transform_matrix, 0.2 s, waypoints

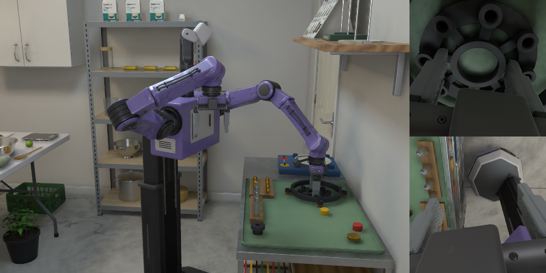R 346 -295 359, 0 0 -100, -81 -59 0, 94. L 605 150 24, 0 0 -100, 41 -91 0, 72. Base. Camera 1060 -1536 705, -50 83 -25, 86 51 0
right matrix: 0.590 -0.807 0.000 0.346 -0.807 -0.590 0.000 -0.295 0.000 0.000 -1.000 0.359; gripper: 0.094
left matrix: 0.912 0.409 -0.001 0.605 0.409 -0.912 0.000 0.150 -0.001 0.000 -1.000 0.024; gripper: 0.072
base: 0.000 0.000 0.000

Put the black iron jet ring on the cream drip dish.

right matrix: 0.590 -0.807 0.000 0.345 -0.807 -0.590 0.000 -0.295 0.000 0.000 -1.000 0.359
left matrix: 0.912 0.409 -0.001 0.604 0.409 -0.912 0.000 0.150 -0.001 0.000 -1.000 0.024; gripper: 0.032
